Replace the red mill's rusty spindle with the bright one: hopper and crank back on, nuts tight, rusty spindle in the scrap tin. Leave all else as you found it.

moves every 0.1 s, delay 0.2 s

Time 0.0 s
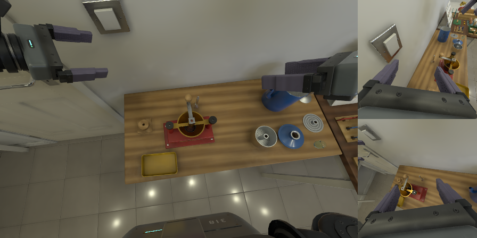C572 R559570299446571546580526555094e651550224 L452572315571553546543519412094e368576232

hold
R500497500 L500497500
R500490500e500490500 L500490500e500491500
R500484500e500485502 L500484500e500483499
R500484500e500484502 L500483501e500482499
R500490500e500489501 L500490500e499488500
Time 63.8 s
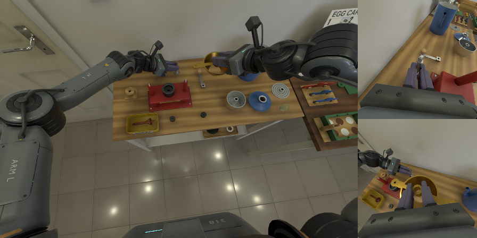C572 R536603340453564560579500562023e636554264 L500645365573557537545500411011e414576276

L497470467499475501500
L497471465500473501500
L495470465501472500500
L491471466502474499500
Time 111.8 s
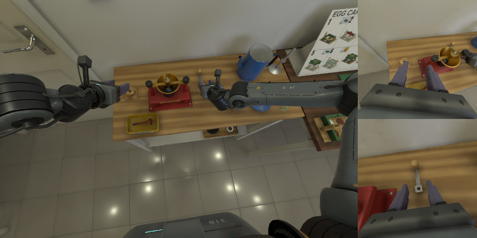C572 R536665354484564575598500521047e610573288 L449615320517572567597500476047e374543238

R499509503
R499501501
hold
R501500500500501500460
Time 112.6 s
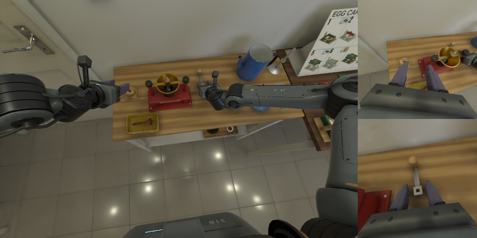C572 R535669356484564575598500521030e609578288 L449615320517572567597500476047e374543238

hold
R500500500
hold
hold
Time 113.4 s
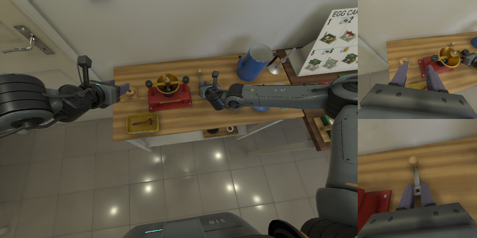C572 R535669356484564575598500520021e609578288 L449615320517572567597500476047e374543238

R500468501500498500500
R500459501500497500500
R500452500499495500500e515474492
R499448500499493500500e516472491
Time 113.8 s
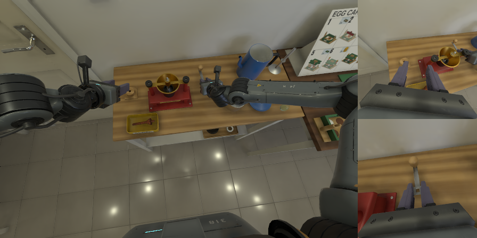C572 R535656356482564575597500523021e614572286 L449615320517572567597500476047e374543238

R499446501500491500500e516472489
R497448499500490500500
R487452495499489500500
R476458491499489500500
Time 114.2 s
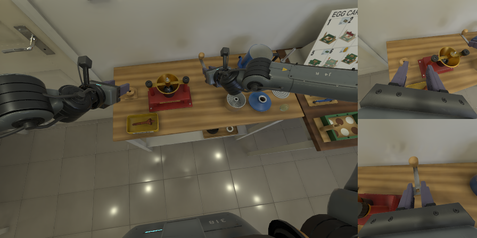C572 R535633356473564571593500536021e621560280 L449615320517572567597500476047e374544238

R464470486500489500500
R455481482501489500500e481488512
R450487479501489500500e476489515
R451489479501490501500e475492515
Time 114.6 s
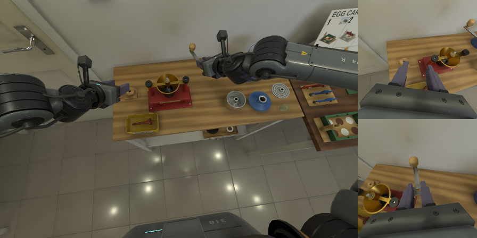C572 R517618348460565565585500553021e617553283 L449615320517572567597500476047e374543238

R452490480501491501500e472492515
R453492480500491501500
R459495483500493501500
R468500487501496501500
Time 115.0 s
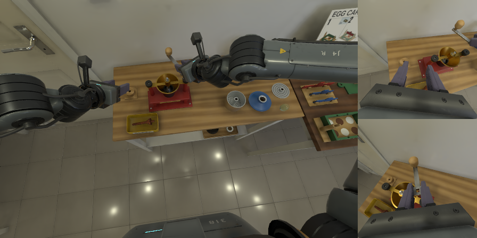C572 R498615340451564559577500563021e604549289 L449615320517572567597500476047e374543238

R481508492
R493515497500499500500
R499511499
hold
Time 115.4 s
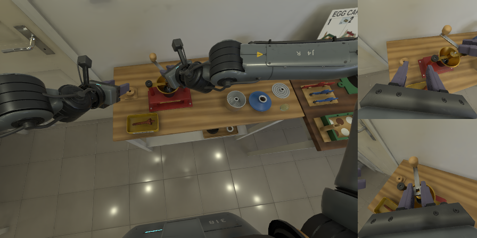C572 R489619336449564558575500566021e597551293 L449615320517572567597500476047e374543238

hold
hold
R501503501
R500506501
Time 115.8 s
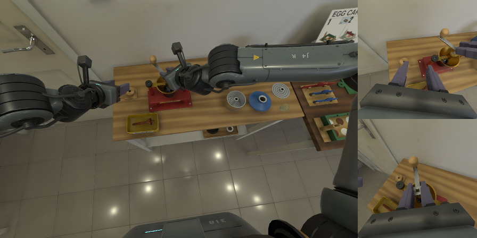C572 R489619336449564558575500566021e597552293 L449615320517572567597500476047e374543238

R500507500
R500507500
R500507500
R500507500
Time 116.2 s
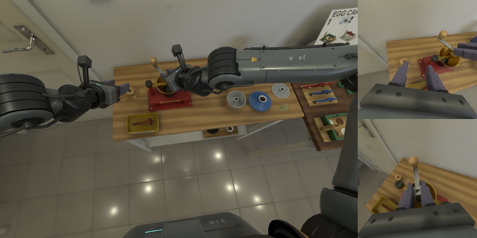C572 R489622336448564557575500567021e597554293 L449615320517572567597500476047e374543238

R500507501
R500506501
R500504500e497498501
Re497497501
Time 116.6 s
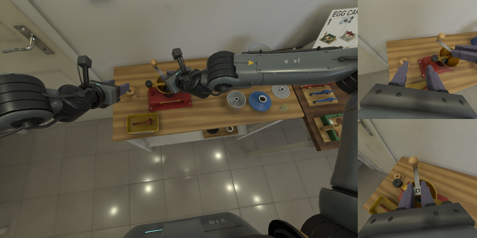C572 R489625337449564558575500566021e597556294 L449615320517572567597500476047e374543238

hold
hold
R500500500500500500526
hold
